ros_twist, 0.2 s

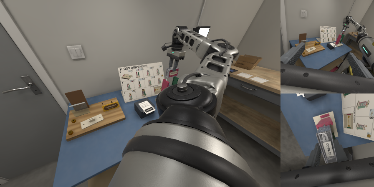R 127 -737 308, 0 0 -100, 75 -67 0, 32. L 375 247 496, 7 -98 -16, -99 -8 7, 110. Base. Head -66 37. Camera 76 -80 558, 33 -73 -60, -91 -41 0

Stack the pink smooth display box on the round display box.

right_twist: {linear: {x: -0.030, y: -0.030, z: -0.017}, angular: {x: 0.00, y: 0.02, z: 0.11}}
right_gripper: {position: 0.029}
left_twist: {linear: {x: 0.000, y: 0.000, z: 0.000}, angular: {x: 0.00, y: 0.00, z: 0.00}}
left_gripper: {position: 0.110}
cmd_vel: {linear: {x: 0.000, y: 0.000}, angular: {z: 0.00}}
head: {pan: 0.00, tilt: 0.00}
